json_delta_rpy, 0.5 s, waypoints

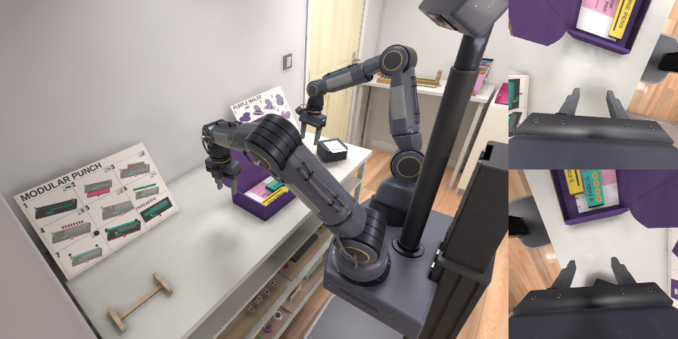R 478 -266 1013, 6 10 -99, 98 -18 4, 67. L 521 213 1014, 5 -10 -99, -99 -16 -4, 50. Base. Camera -89 748 1594, 56 -63 -54, -77 -64 -6

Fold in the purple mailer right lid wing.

{"right": {"position": {"x": 0.3, "y": 2.2, "z": 0.4}}, "left": {"position": {"x": 0.3, "y": 2.1, "z": -0.7}}, "base": {"forward": -8.4, "left": 80.8, "turn_left": -11.9}}
